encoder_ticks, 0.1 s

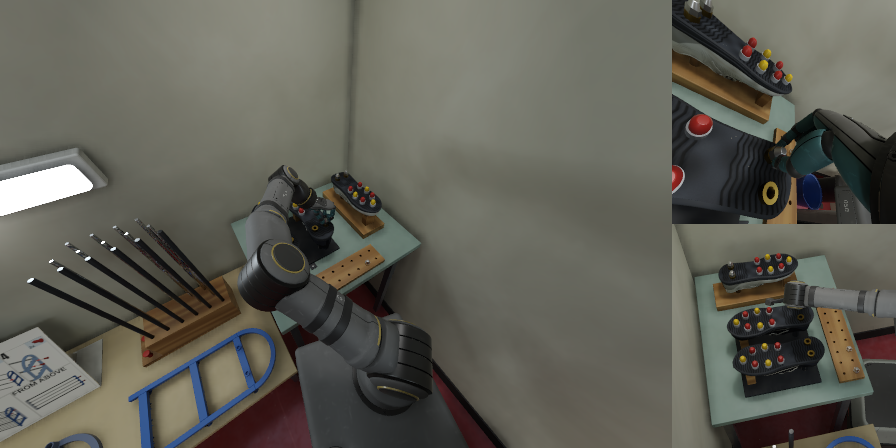R joints -57 56 -69 84 14 75 93, 509 6 936, 0 0 -100, -15 -99 0, 3, tips 8 29 104, 14 52 105, 5 38 52. Torso joints 520. Base. Camera 15 134 1490, 63 -21 -75, -32 -95 0
1402,2682,1267,3003,2210,2896,3107,3,8,29,104,14,52,105,5,38,52,520,0,0,2048

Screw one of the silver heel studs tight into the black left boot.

1478,2733,1277,2889,2257,3045,3231,0,21,64,85,20,20,86,5,37,53,520,0,0,2048
